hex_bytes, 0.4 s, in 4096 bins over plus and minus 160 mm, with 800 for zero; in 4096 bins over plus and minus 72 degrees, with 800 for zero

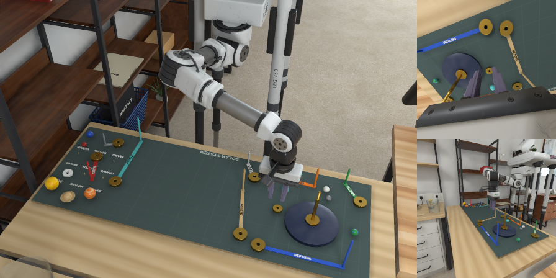R 199 940 816, 1 100 0, -93 1 36, 25. Base. Camera 1086, 0 66 75, 100 0 0

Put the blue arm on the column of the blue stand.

9DB7759C27FC7FCBE3C4B800800800
